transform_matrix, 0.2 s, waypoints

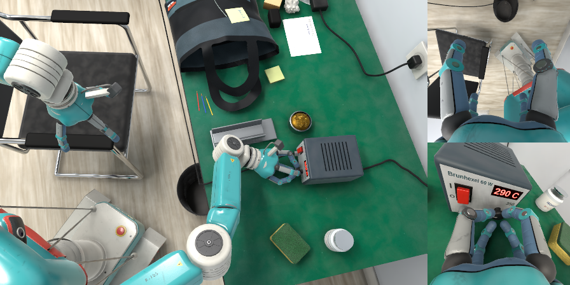R 646 -502 37, 34 -87 -37, -91 -21 -34, 17, tips 0 -17 121, 16 0 121, 0 13 120, -15 0 121. L 416 -53 322, 0 0 -100, 0 -100 0, 126, tips 0 73 123, 73 0 123, 0 -73 123, -73 0 123. Camera 350 -410 982, 25 15 -96, 54 -84 0
right matrix: -0.221 -0.914 0.339 0.646 -0.452 -0.212 -0.866 -0.502 0.864 -0.345 -0.367 0.037; gripper: 0.017; thumb: 0.000 -0.017 0.121; index: 0.016 0.000 0.121; middle: 0.000 0.013 0.120; ring: -0.015 0.000 0.121
left matrix: 1.000 0.000 -0.002 0.416 0.000 -1.000 0.000 -0.053 -0.002 0.000 -1.000 0.322; gripper: 0.126; thumb: 0.000 0.073 0.123; index: 0.073 0.000 0.123; middle: 0.000 -0.073 0.123; ring: -0.073 0.000 0.123

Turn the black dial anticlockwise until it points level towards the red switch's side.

right matrix: -0.226 -0.913 0.340 0.641 -0.455 -0.210 -0.866 -0.488 0.862 -0.350 -0.367 0.046; gripper: 0.030; thumb: 0.000 -0.025 0.122; index: 0.024 0.000 0.122; middle: 0.000 0.023 0.122; ring: -0.023 0.000 0.122
left matrix: 1.000 0.000 -0.001 0.416 0.000 -1.000 0.000 -0.053 -0.001 0.000 -1.000 0.322
